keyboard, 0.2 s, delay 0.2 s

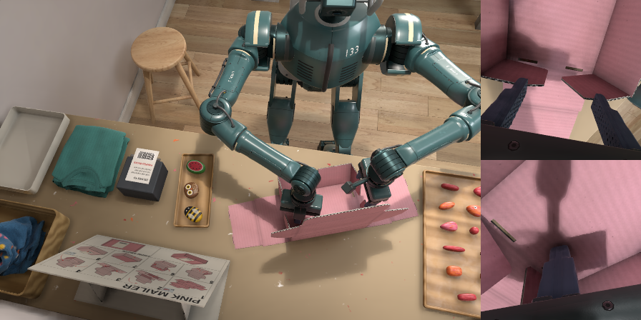R 96 1098 338, -4 98 -18, 98 1 -20, 0. L 283 1020 394, -2 100 9, -15 -9 98, 76. Base. Camera 1114, -6 90 44, 100 7 0

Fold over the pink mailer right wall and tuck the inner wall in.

L> f5 s2 k4 x29
